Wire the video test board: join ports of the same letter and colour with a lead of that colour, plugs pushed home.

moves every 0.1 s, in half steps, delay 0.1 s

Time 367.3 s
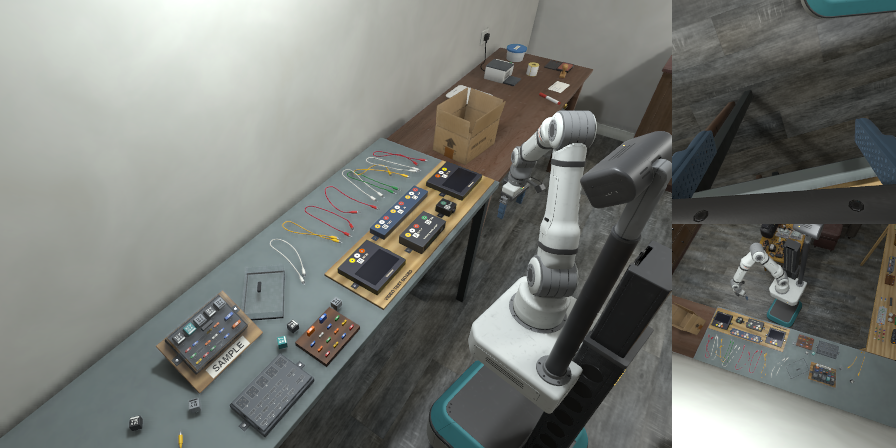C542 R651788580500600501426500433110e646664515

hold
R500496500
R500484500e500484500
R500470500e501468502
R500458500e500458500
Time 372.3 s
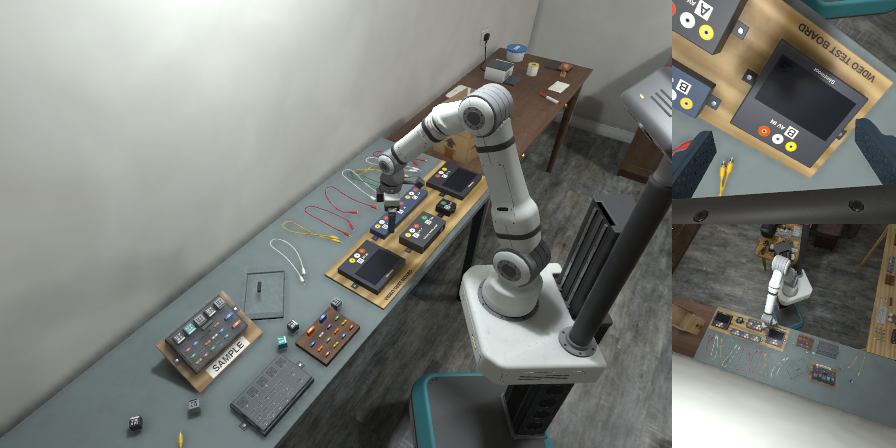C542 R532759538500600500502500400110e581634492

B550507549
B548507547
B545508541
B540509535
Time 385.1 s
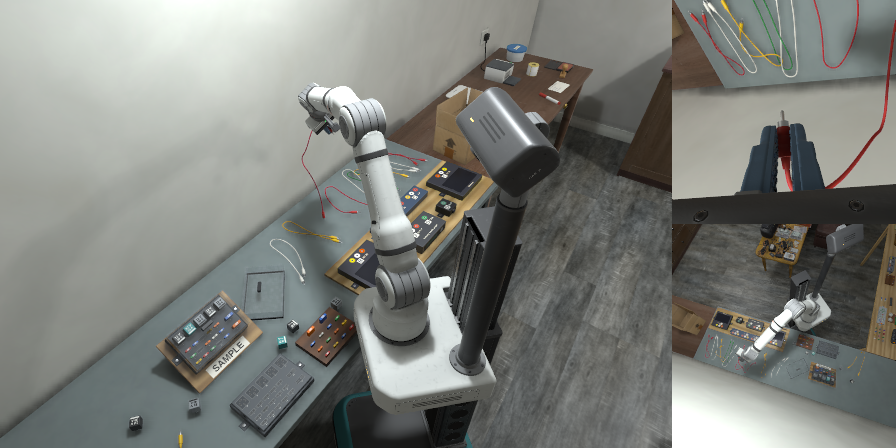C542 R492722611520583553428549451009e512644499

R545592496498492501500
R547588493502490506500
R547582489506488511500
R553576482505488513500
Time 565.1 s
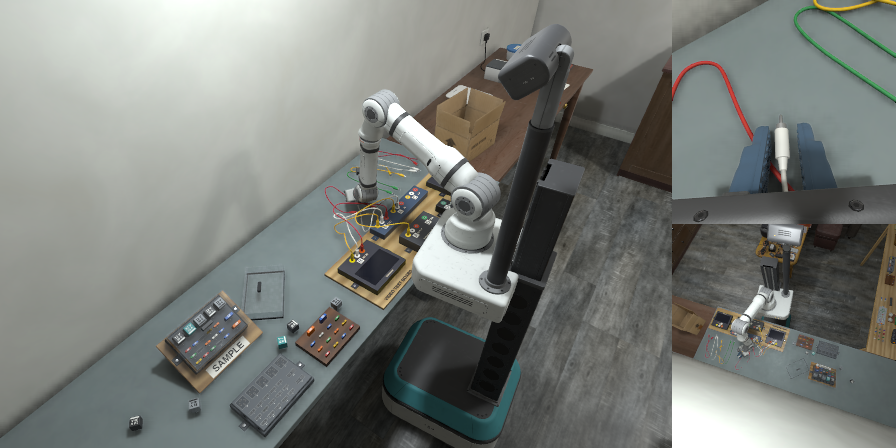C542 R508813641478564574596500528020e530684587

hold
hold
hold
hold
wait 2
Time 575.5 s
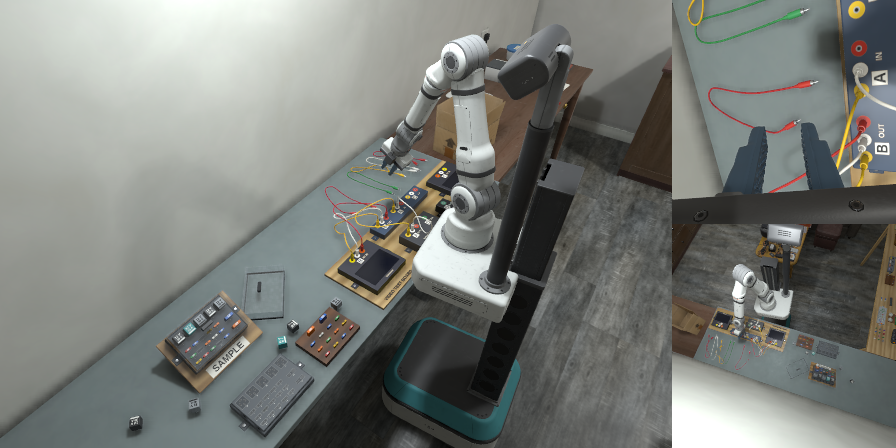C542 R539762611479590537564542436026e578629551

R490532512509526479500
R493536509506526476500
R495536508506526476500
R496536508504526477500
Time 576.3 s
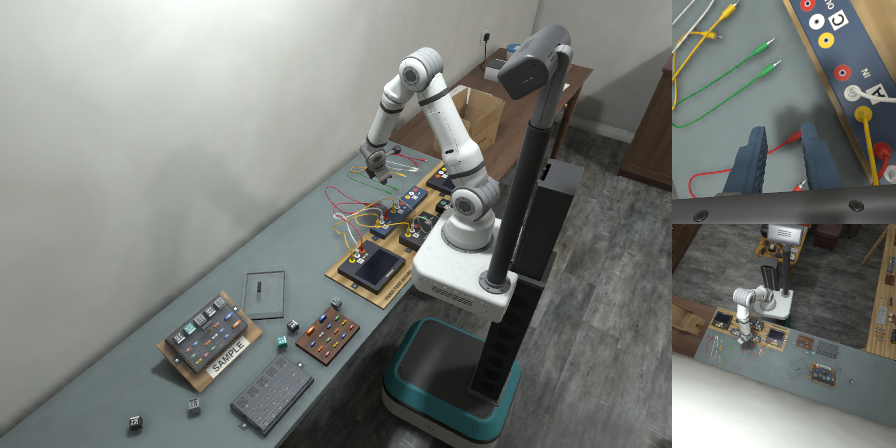C542 R536777615526586544546529416026e551644563

R494528507501528480500
R494528507499530481500
R495528504500530483500
R496528506500530483500
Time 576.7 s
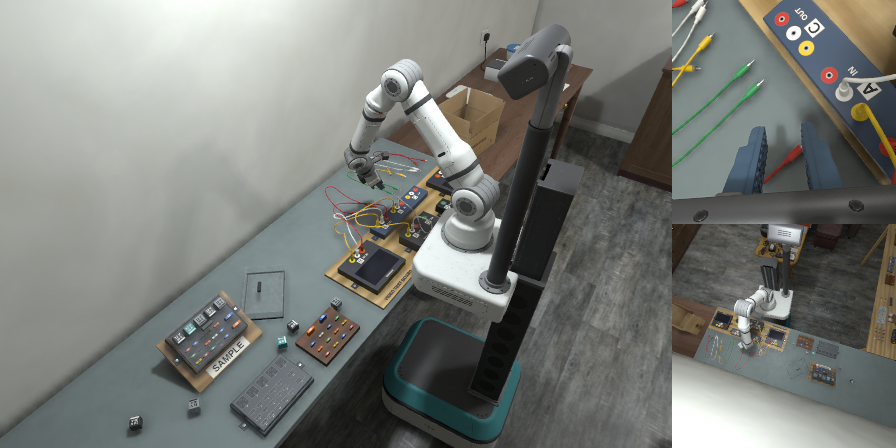C542 R534784616547581536530523407026e540654568

R494528507498530484500
R494528507497532486500
R495526504496532489500
R495524504494532489500
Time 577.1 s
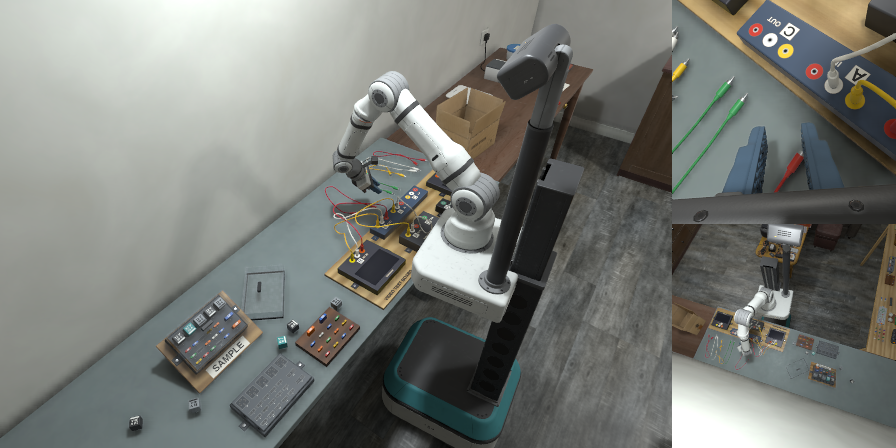C542 R533790617562576521510519402026e533666575

R493524505494534489500
R493526505492534490500
R495526504492532490500
R495524504491532493500
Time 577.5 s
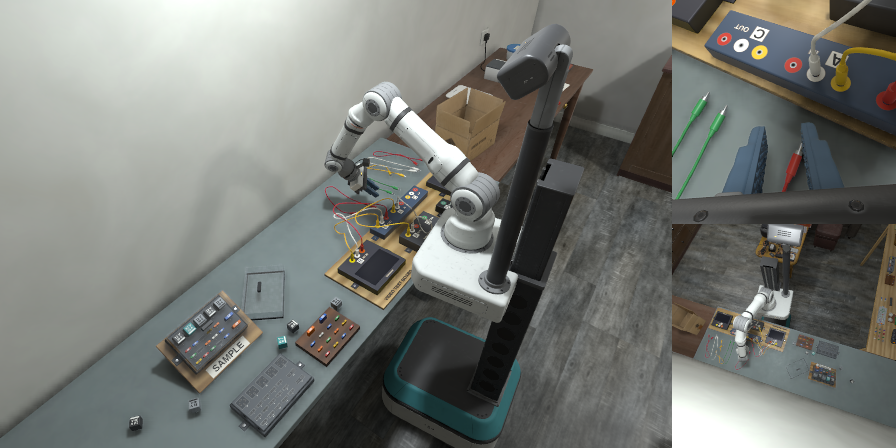C542 R532795618570571500486513402026e530678583

R495524504488532496500
R496524506486532497500
R495524504486532497500
R493522505488530496500
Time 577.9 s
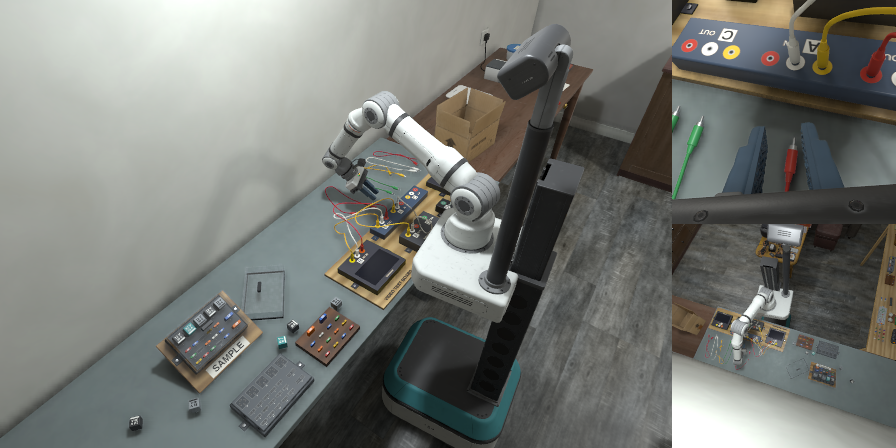C542 R530800619570568476463505407026e531689591

R495518504490526497500
R497514503493520498500
R498508501495512498500
hold
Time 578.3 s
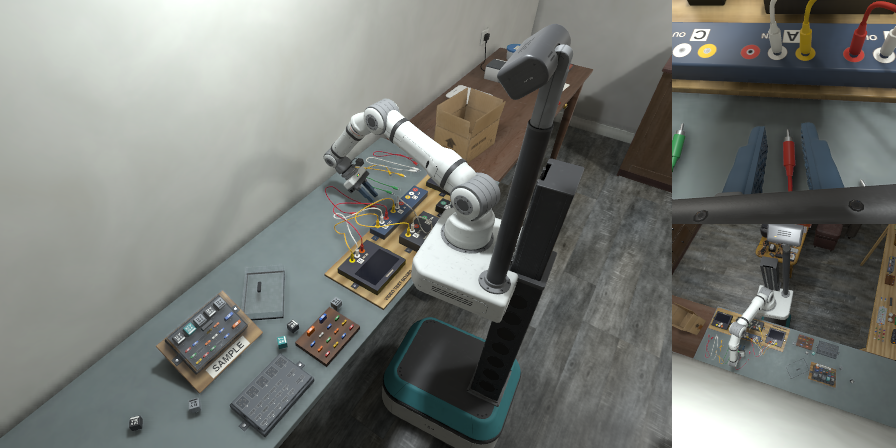C542 R529803620566564461449500414026e532697596

hold
hold
R502510499501502502494
R502522499
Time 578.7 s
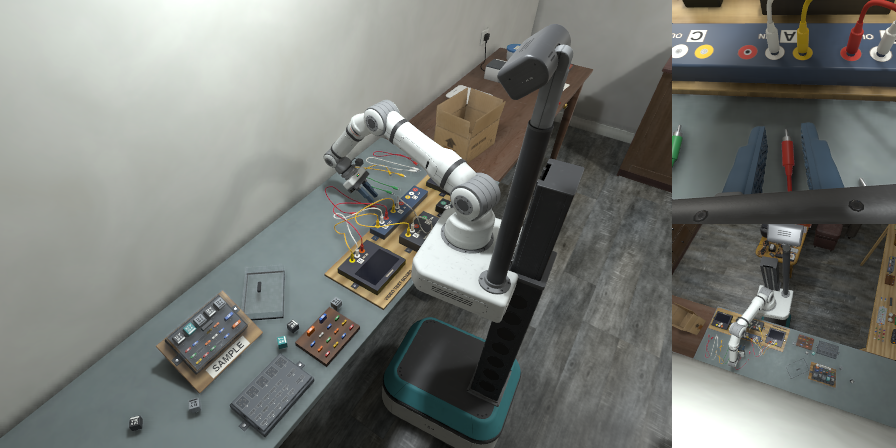C542 R529804620566564461449500414026e532698596

R502530499
R500534500
R500532500
R502526499
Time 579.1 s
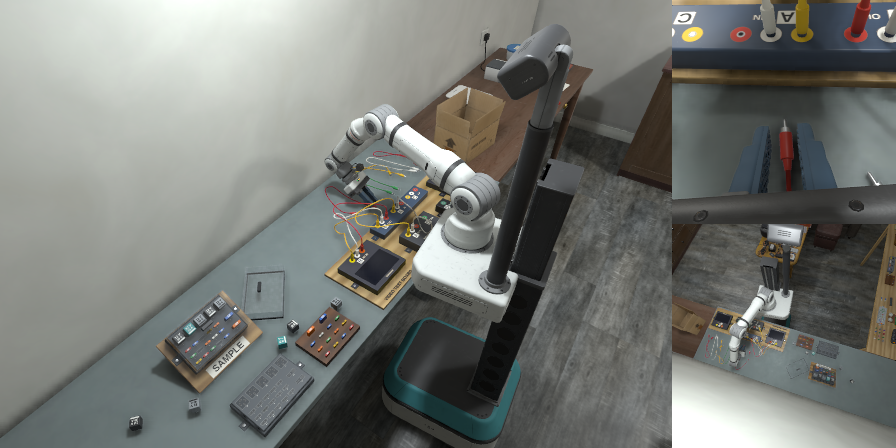C542 R529811620565564460448500414020e531704597

R502518499
R500514500
hold
hold
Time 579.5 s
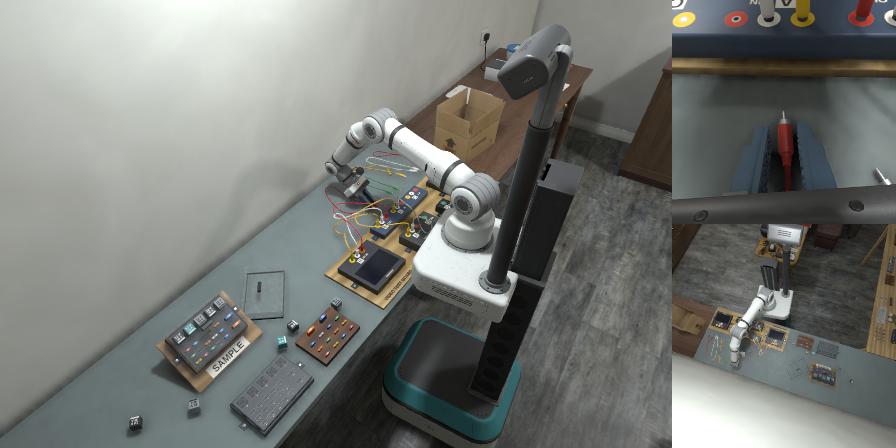C542 R530814620565564460448500414020e531706597

R500504500498500501480
hold
hold
hold
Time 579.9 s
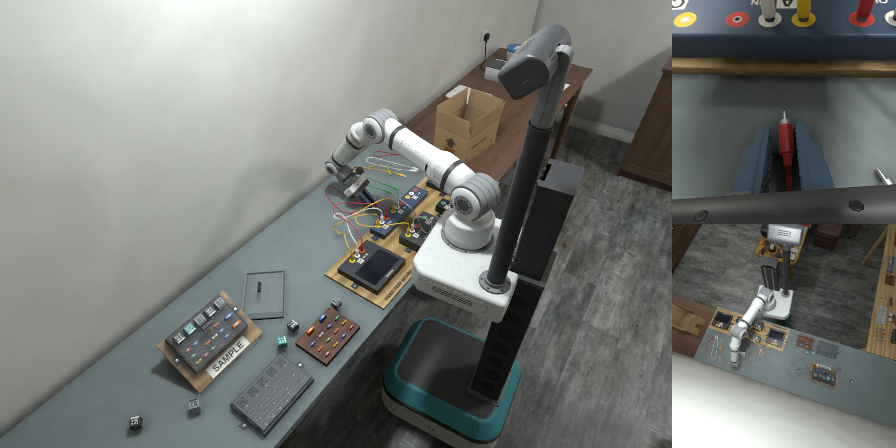C542 R530814620566564460448500414011e531707598

hold
hold
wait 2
R499494498501500502500
R500482500
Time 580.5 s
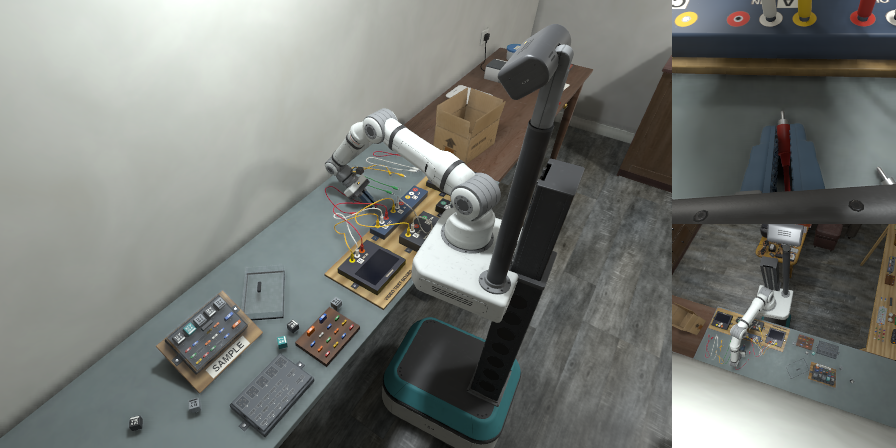C542 R530814620566564460448500414009e531706597

R498460505506494504500
R496444512510488505500
R494430519517482506500
R493426526522478509500
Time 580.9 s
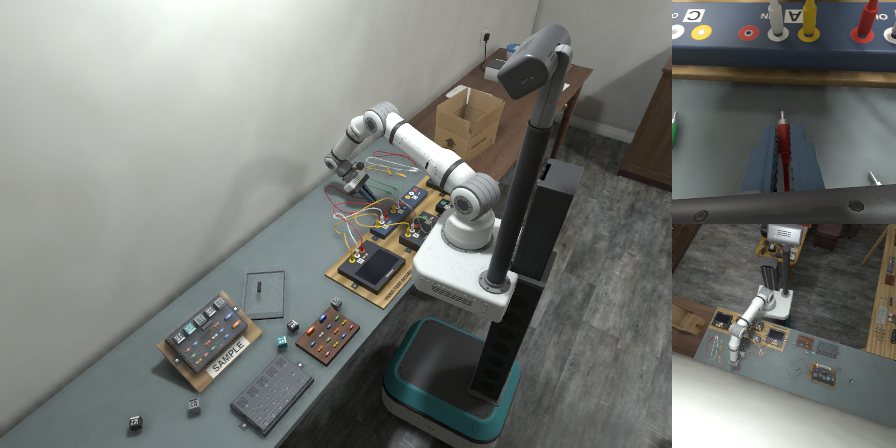C542 R529805622566568468453503412009e532693594

R492424529523474511500
R492424529523474511500
R490422529524474512500
R490422529524474512500
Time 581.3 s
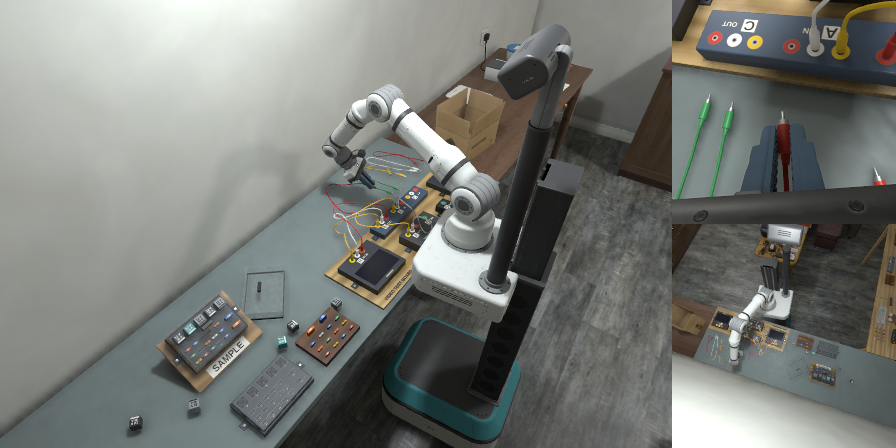C542 R527788628563577493470516406009e535674585

R492422529524474512500
R490422529523474515500
R490420529523476515500
R490420531523476515500
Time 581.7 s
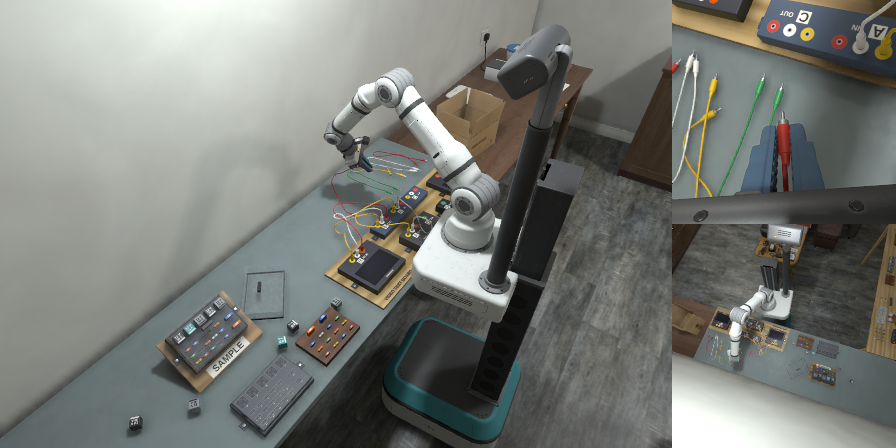C542 R525771634554582519486531406009e543657575

R490420531523474515500
R488418532523474515500
R488416532523476517500
R488416532523476517500
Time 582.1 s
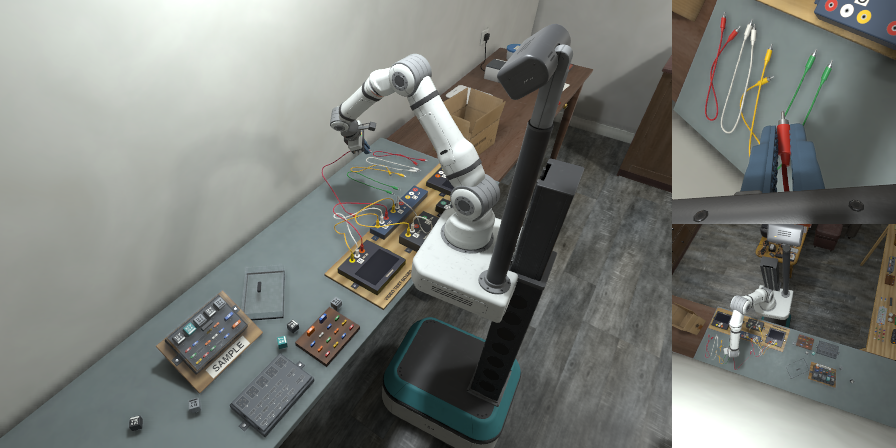C542 R523754641538582542499546411009e553644566

R491416533523476515500
R489414534523476515500
R487412535523474515500
R487410535525474514500
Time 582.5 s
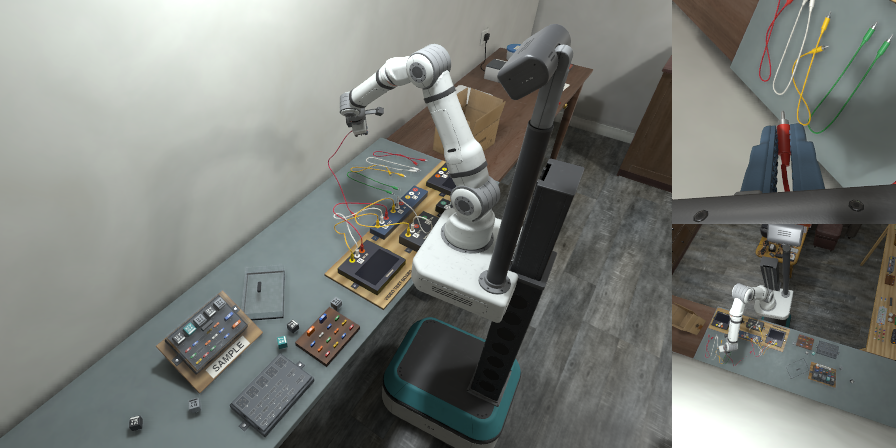C542 R520735648520577561508561421009e563636558

R487408535525476514500
R487408535523476515500
R488404536524474512500
R488402536525474510500
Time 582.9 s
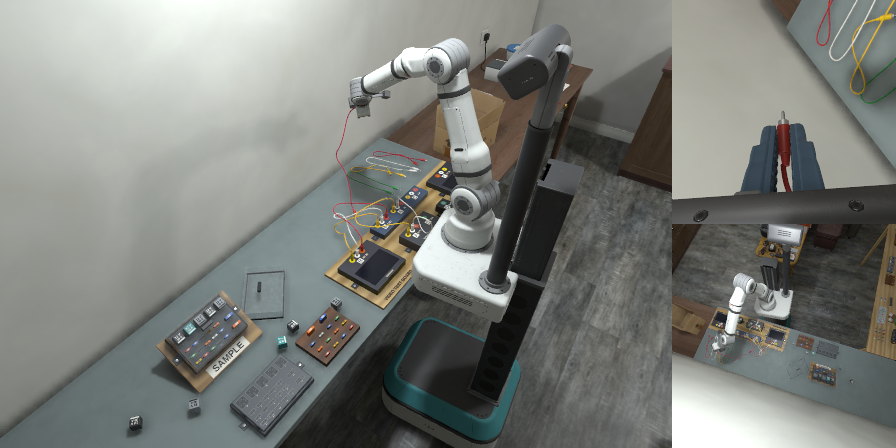C542 R518715656499566575515575435009e573630551

R486402537525474510500
R486404537522474509500
R495424538519476506500
R505452537513478501500
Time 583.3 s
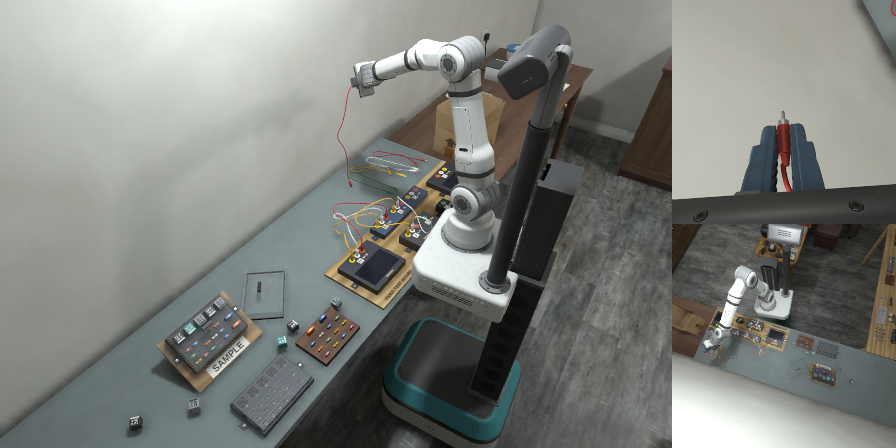C542 R515694664480551583521586453009e579628547

R514500525504478494500
R521542509498478490500
R523572487493476486500
R524586468487474483500
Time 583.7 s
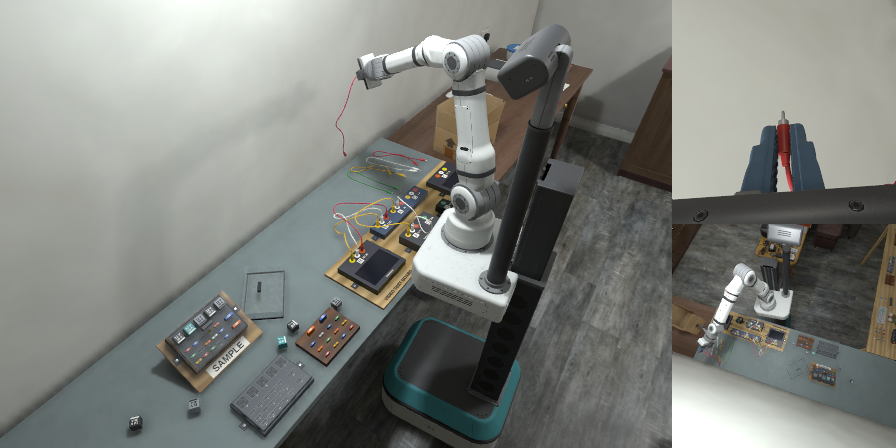C542 R518697668468551580533585459009e581628549

R522584451486472486500
R521578441484472487500
R521574430482472487500
R524570421481472488500
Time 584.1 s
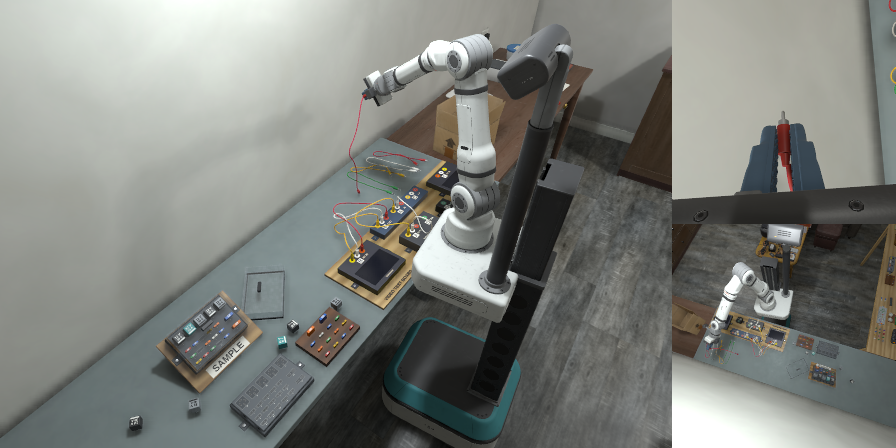C542 R523714657459562567550576459009e584628548

R524564416478470487500
R525562418478470487500
R522562421479472489500
R520558422479472491500
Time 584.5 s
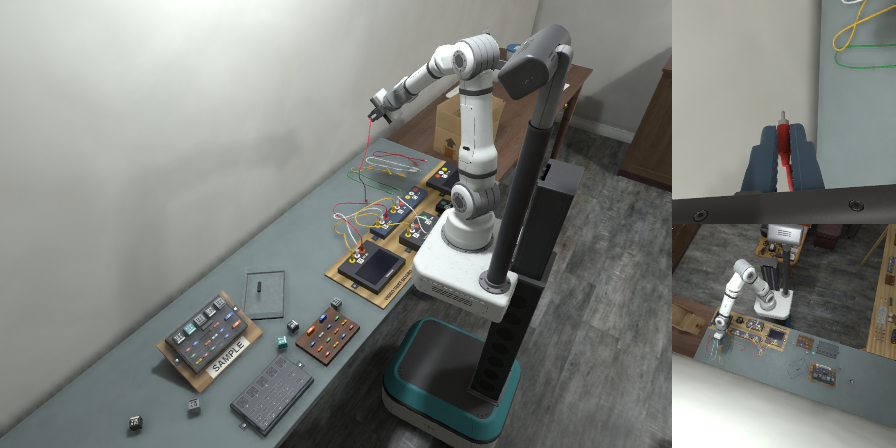C542 R528728640453575547566565461009e586627546

R520556422479472489500
R521554424477472489500
R524554427475474490500
R532552431474476488500
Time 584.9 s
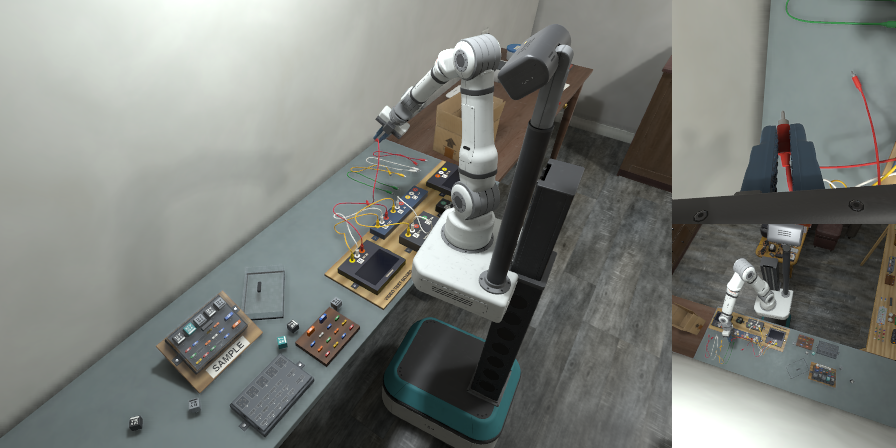C542 R532740623452584524578554467009e587627547

R544550435472480489500
R555550437471484490500
R568550441471490490500
R572548441471496490500
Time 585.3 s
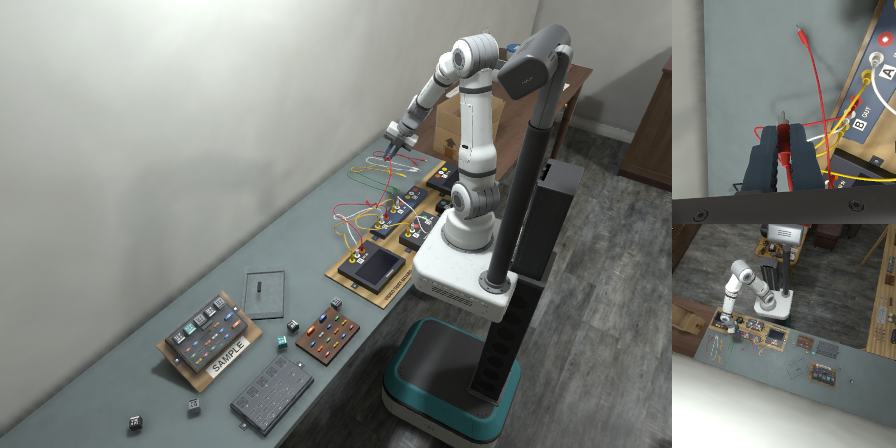C542 R542752609457590499586541468009e587628553

R574546440471500490500
R574546440469504492500
R572548441470512494500
R571548444472518493500
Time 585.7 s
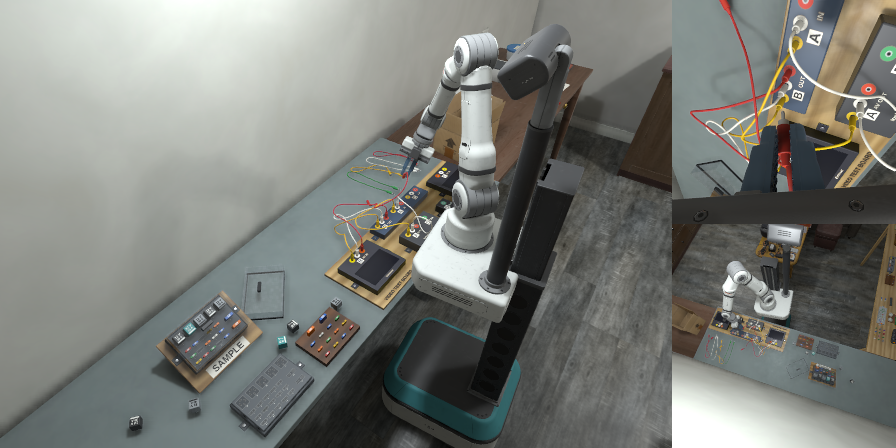C542 R558762596462590479587528459009e590631560

R563552451473518495500
R549560460473516495500
R532576477471510496500
R517586489473506497500
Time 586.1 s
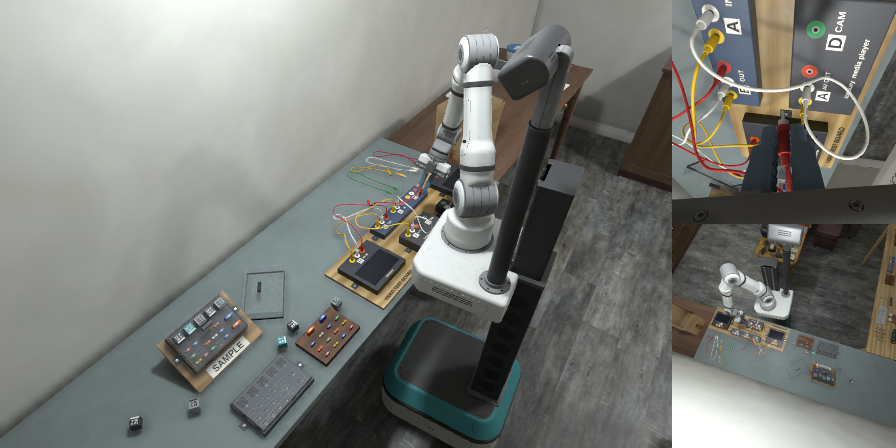C542 R571774586461586466581515444009e595639577

R503582490476500498500
R493570486480496499500
R484546474485492499500
R479524467489490498500
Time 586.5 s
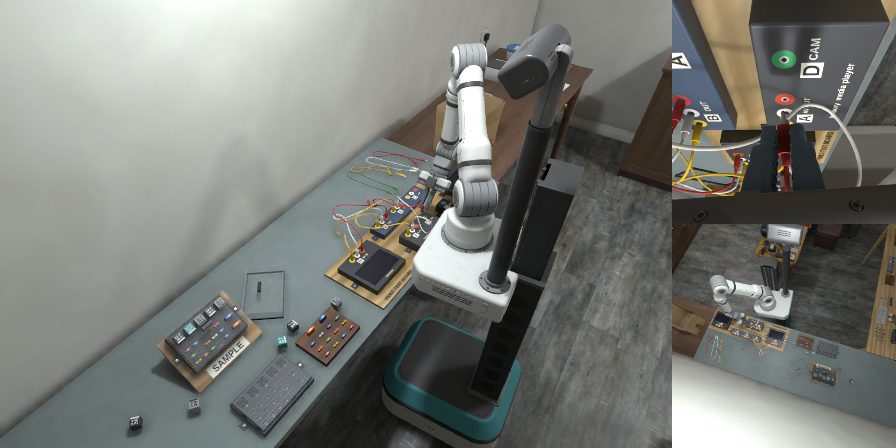C542 R571791583462578451582504443009e593655596

R481510471493490498500
R486502480496492500500
R494500489498496501500
hold
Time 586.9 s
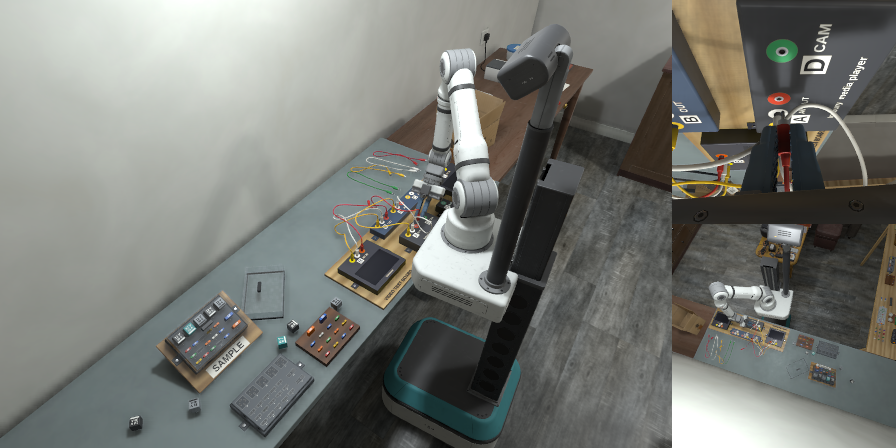C542 R567793578466576445586500448009e588657598

hold
hold
hold
hold
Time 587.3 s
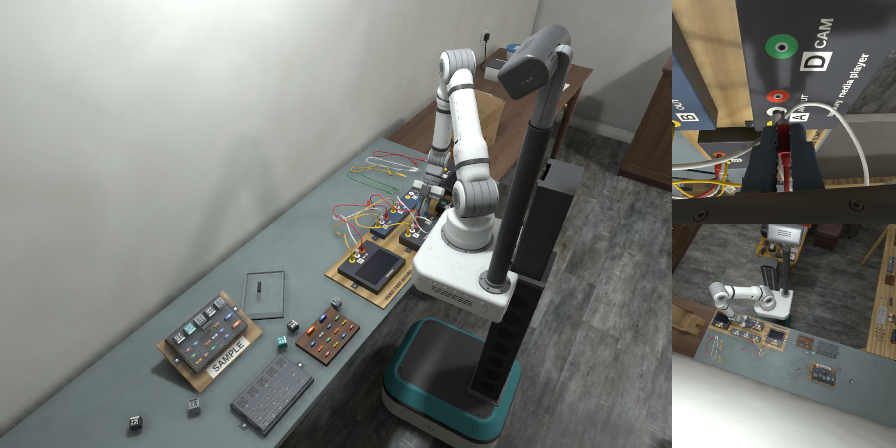C542 R567793577466576445586500448009e588657598

hold
hold
hold
hold
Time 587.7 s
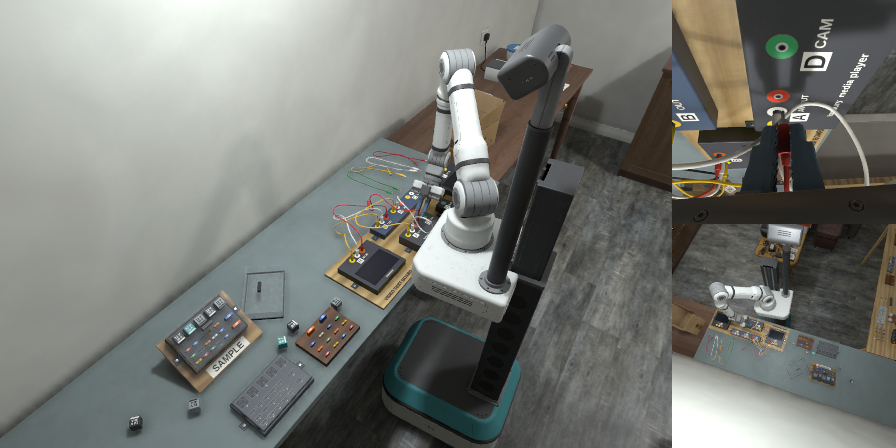C542 R567793577466576445586500448009e588657598

hold
hold
R497502499
R496506500
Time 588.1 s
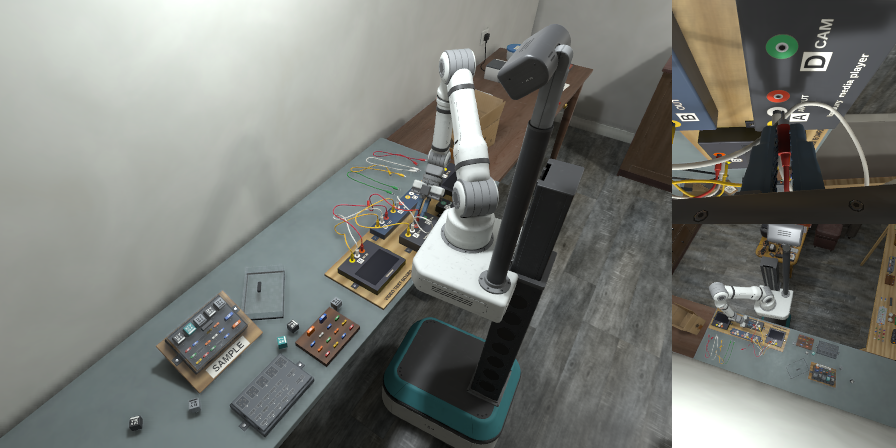C542 R567793577466576445586501448009e588657598

R496510501
R498510501
R498508501
R498508501
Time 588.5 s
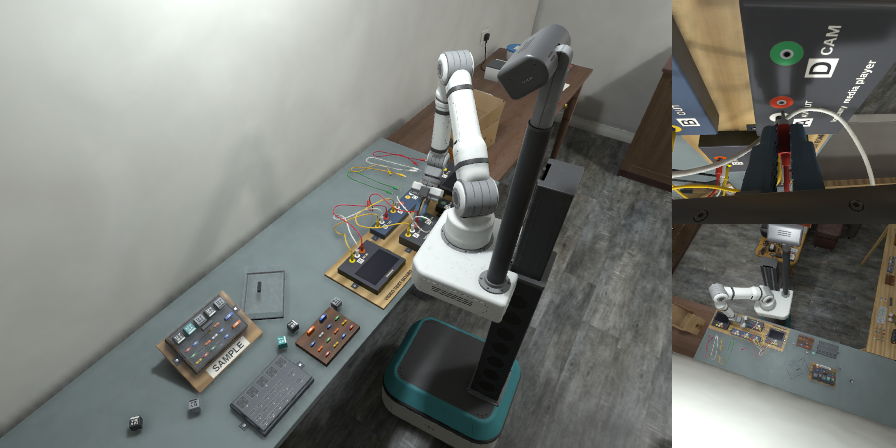C542 R566795578466576445586500448009e587659599

R498510501
R499512498
R499510498
R500512500
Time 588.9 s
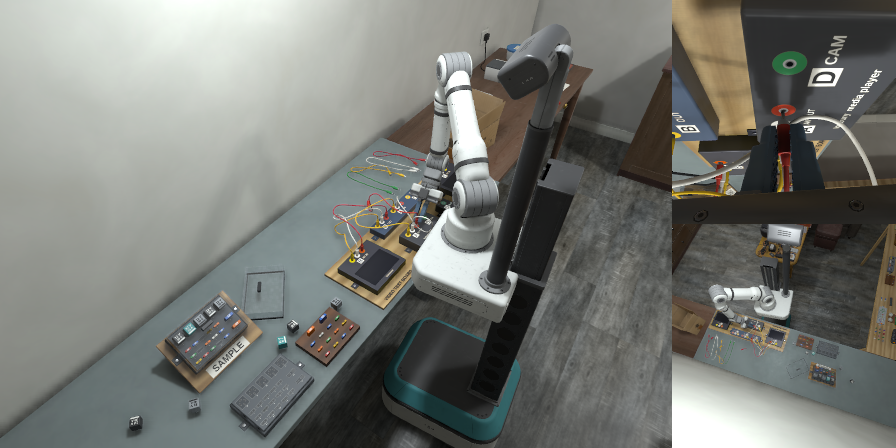C542 R566797578466576444586501448009e587660601

R500516500
R499520498
R497516497
R497516497
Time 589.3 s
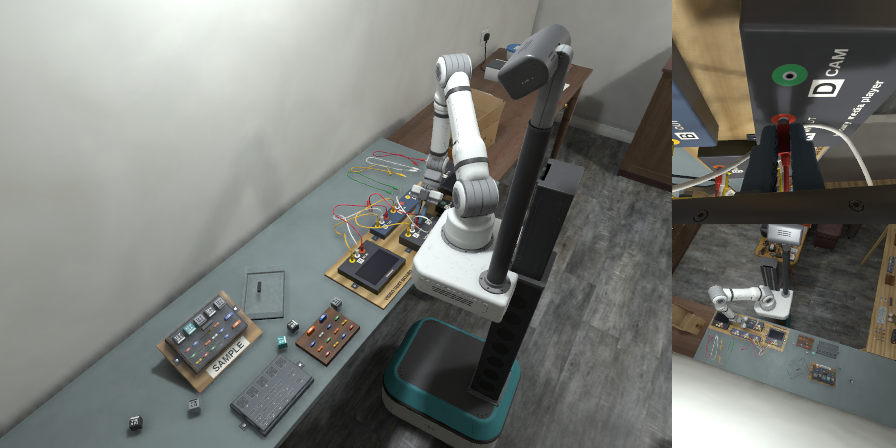C542 R566800578466576444586500448009e587663602

R497518497
R497522497
hold
R498500501500500500500
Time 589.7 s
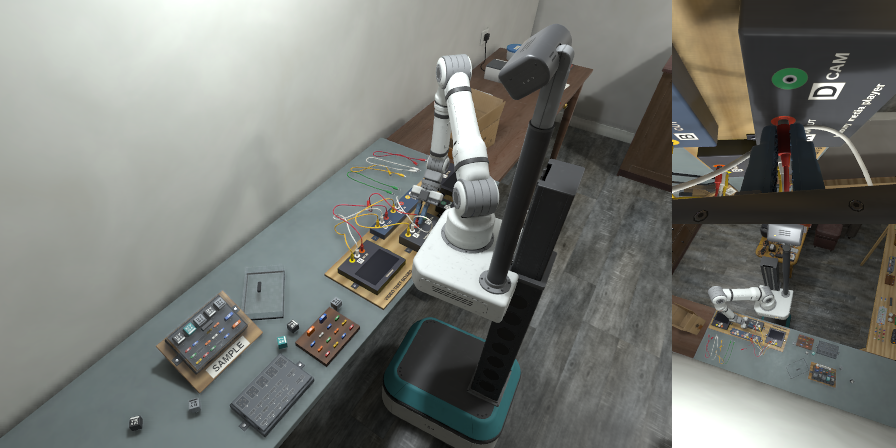C542 R566800578465575443586501448009e587663603

R498500501504500499500
hold
hold
R498500501500500500500
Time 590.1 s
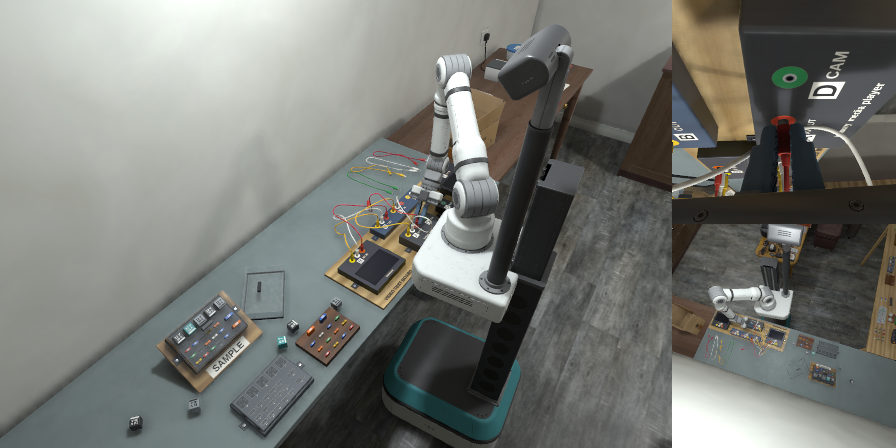C542 R566800578466576444586501449009e587663602

hold
hold
R500502500502500499500
R500502500502500499510
R500502500502500499509
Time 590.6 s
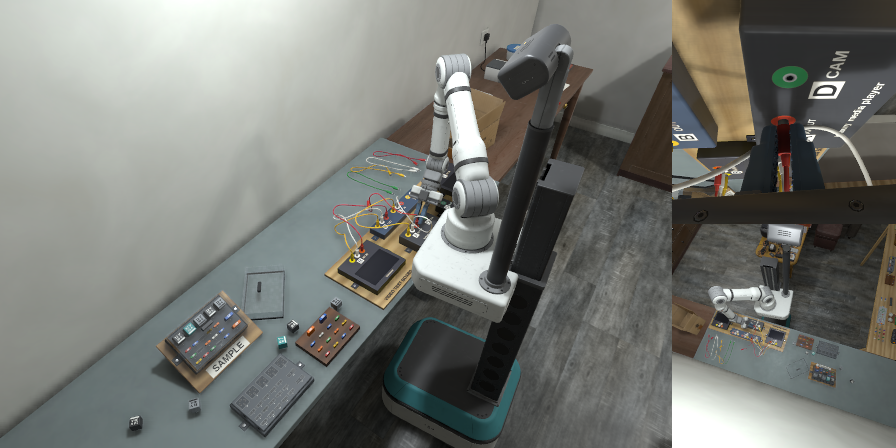C542 R566800578466576444586500449009e587663602

hold
R500502500
hold
R501496504
R505490509
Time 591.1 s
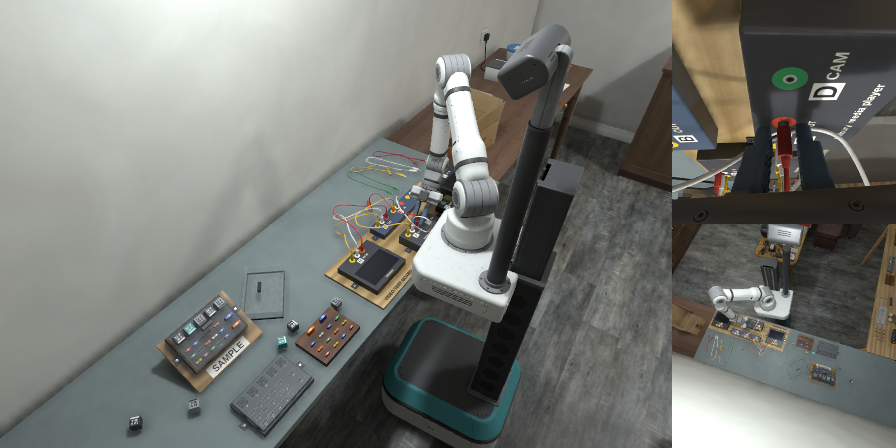C542 R566800578467576445586500449018e587662602

R511476517
R514462525
R509448531504498500500
R504438533511496502500
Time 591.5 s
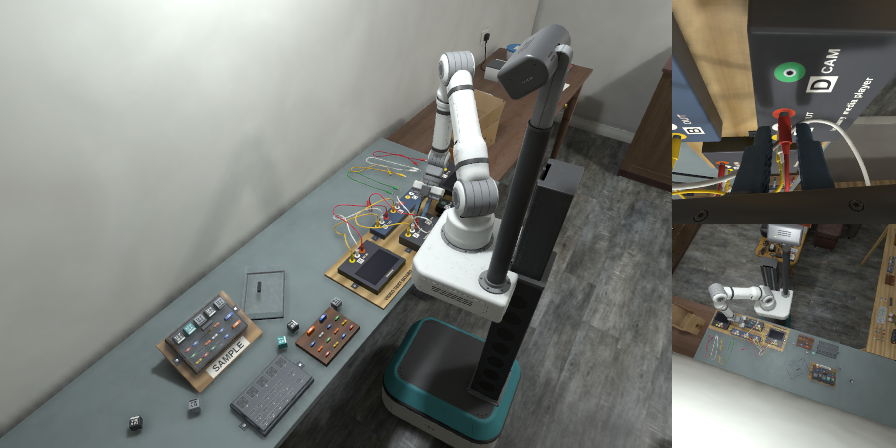C542 R569794582467577445586501449018e589656597

R492428531518492502500
R480422527522490502526
R473418525527490503500
R471418526529490504500
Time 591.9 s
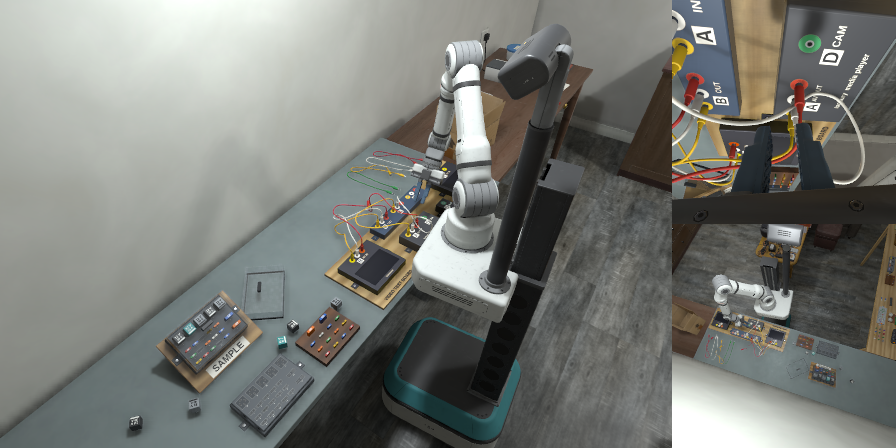C542 R567780588468583453588508454018e589644584

R469422526528490507500
R466432530526490505500
R462448536526494505500
R455466540526498505500
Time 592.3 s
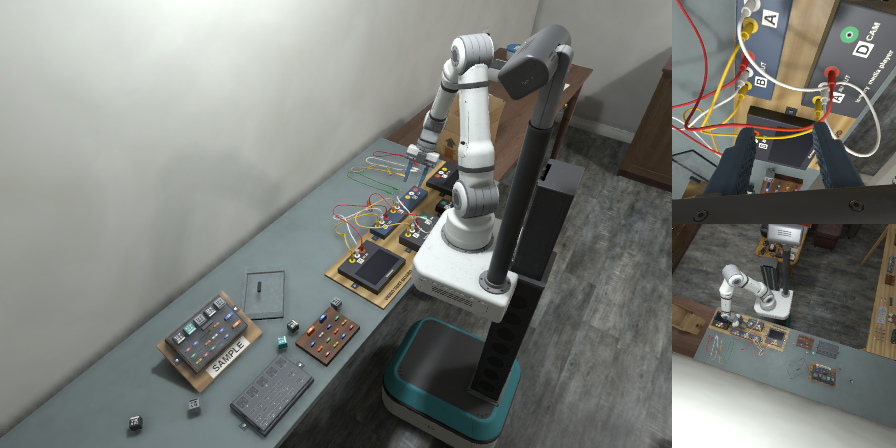C542 R559762595468590471591521464044e588631560

R452484543527502505500
R449494547530508506500
R449498547530512506500
R452498543532514505500
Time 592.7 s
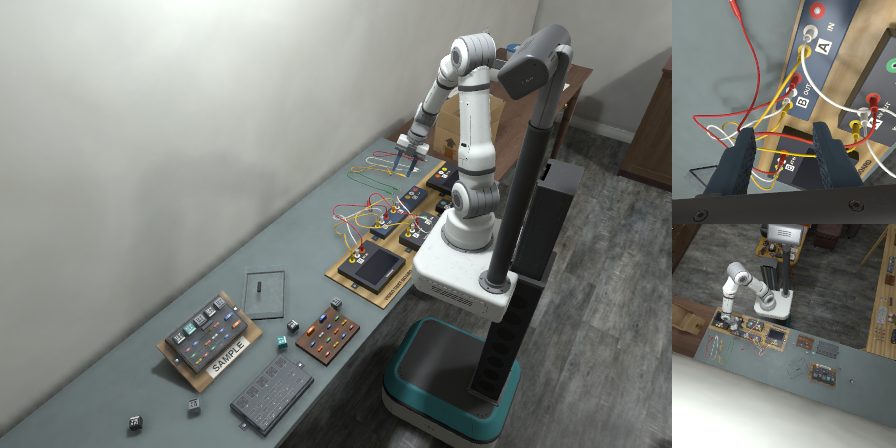C542 R548758604464593492589531467044e586630556

R454502543533514503500
R454506543532514499500
R459520539528516494500
R463536533524518489500
